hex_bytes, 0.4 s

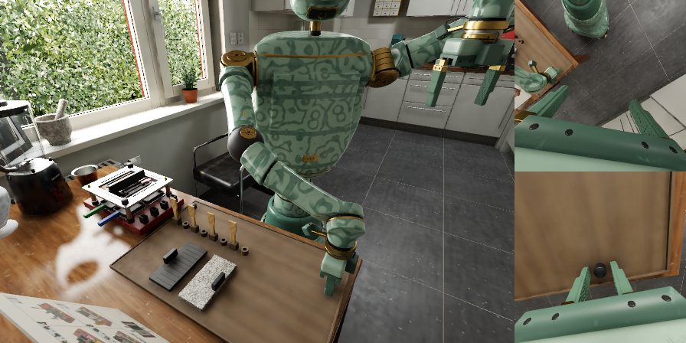R 189 573 428, 0 100 0, 50 0 87, 37. L 444 142 572, 0 100 0, 99 0 11, 110. Base. Camera 595, 0 49 87, 100 0 0

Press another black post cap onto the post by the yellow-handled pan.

80A7FF7D0800800800FF9800800800800800800000800800800
